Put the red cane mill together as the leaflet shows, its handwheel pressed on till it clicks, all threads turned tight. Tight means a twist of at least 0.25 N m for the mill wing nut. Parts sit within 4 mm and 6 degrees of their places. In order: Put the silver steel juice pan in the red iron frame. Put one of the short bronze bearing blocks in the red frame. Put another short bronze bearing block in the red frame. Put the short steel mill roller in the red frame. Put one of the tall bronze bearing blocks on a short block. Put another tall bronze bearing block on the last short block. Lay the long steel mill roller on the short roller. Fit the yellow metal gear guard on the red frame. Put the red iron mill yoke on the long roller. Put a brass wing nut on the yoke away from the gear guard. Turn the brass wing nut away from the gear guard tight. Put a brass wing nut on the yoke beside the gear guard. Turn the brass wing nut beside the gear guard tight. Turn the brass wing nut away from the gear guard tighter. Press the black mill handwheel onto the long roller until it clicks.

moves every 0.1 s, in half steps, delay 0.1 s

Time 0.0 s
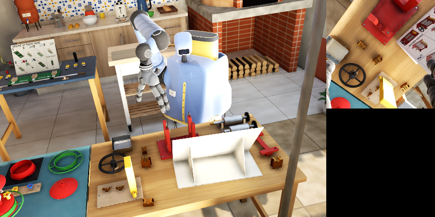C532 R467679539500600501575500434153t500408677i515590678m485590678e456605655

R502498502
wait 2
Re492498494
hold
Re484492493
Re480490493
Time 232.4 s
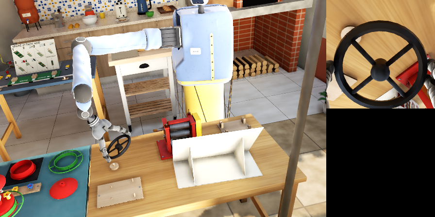C532 R416736535549587509548465581153t500411677i515588679m485588678e368631637

R543484527506502464500e489534512
R545486527506500462500e494532506
R545490527506500462500
R545492527506500462500
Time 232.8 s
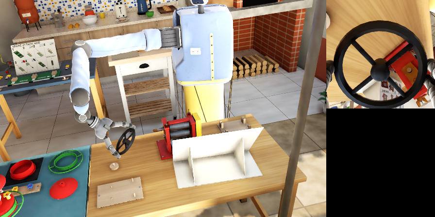C532 R425733540569571512538450578153t500410677i515587679m485587678e366637640

R545494527506500462500
R545494525506500462500
R542496523506502462500
R540496522506502462500
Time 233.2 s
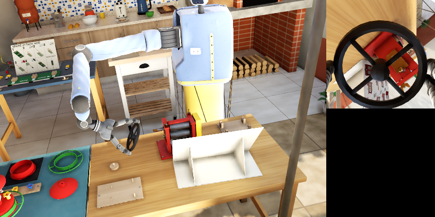C532 R435732545585550515523439576153t500410677i515587679m485587678e364646643

R536498519506502462500
R533500516505500465500
R530502513505500465500
R524500508506502462500
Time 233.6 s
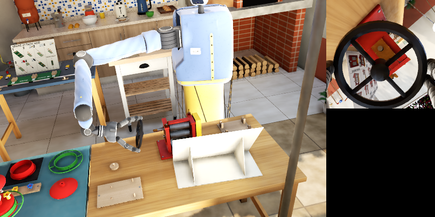C532 R442731549595526516506432573153t500410677i515587679m485587678e363656645

R518500504505502466500
R514500504505502471500
R520498503502502482500
R525500506501502491500
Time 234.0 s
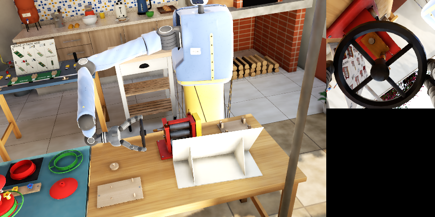C532 R446732549599504516491429570153t500410677i515587679m485587678e364668647

hold
R508496504
hold
hold
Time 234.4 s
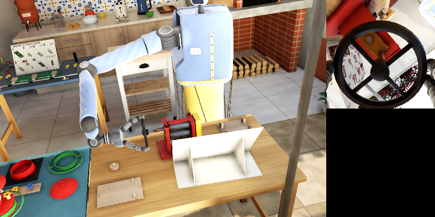C532 R448731550599502516490429570153t500410677i515587679m485587678e364671648

R513496506498496501500
R523498511499494503500
R529496511
R524496508
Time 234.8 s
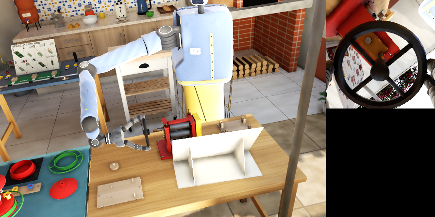C532 R451732551598503518489429570153t500410677i515587679m485587678e364670647

R515496505
hold
hold
R503494501
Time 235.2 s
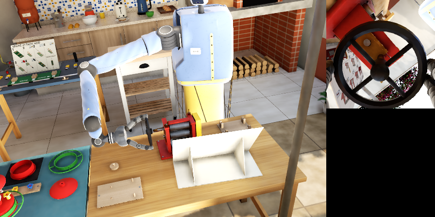C532 R453732552598503518489429570153t500410677i515587679m485587678e364671648

hold
R508494504
R512496504
R514496504
R514496504
